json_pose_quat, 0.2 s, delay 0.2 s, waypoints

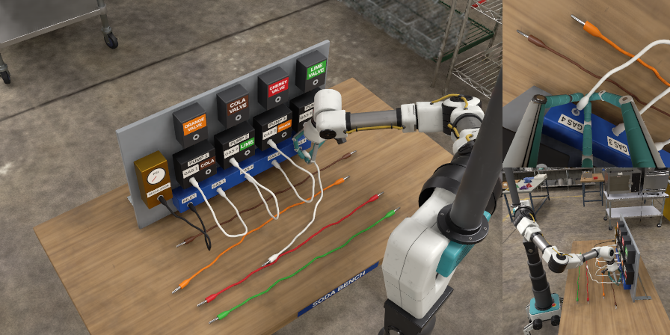R 616 -394 62, 27 -6 -96, 23 97 0, 5, tips 0 -13 198, 6 1 197, -5 7 197. Base. Camera -215 737 1492, 47 -50 -73, -73 -68 -1
{"arm": {"position": [0.616, -0.394, 0.062], "rotation": [0.137, 0.113, 0.984, -0.016], "gripper": 0.005, "thumb": [0.000, -0.013, 0.198], "index": [0.006, 0.001, 0.197], "middle": [-0.005, 0.007, 0.197]}, "base": [0.000, 0.000, 0.000]}

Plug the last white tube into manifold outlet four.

{"arm": {"position": [0.613, -0.394, 0.061], "rotation": [0.213, 0.111, 0.970, -0.024], "gripper": 0.024, "thumb": [0.000, -0.022, 0.199], "index": [0.017, 0.009, 0.199], "middle": [-0.016, 0.010, 0.199]}}
